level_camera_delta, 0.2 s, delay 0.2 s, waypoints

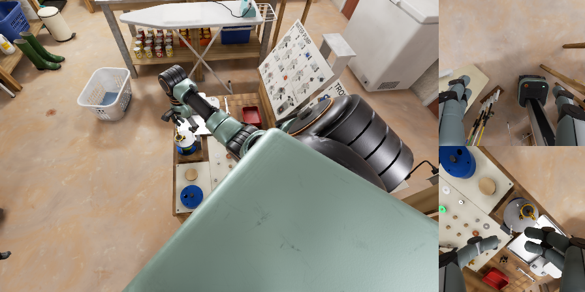R -134 655 517, 3 100 0, -78 3 62, 36, tips 0 -27 129, 12 25 131, -12 25 131. L -596 589 -8, 0 100 0, 64 0 77, 126, tips 0 75 145, 12 -74 147, -12 -74 147. Base. Head -50 57. Camera 1674, 0 84 54, 100 0 0

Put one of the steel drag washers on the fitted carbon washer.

R590540480500499499501t500500500i500500500m500501500 L501499500500500500500 B500501500
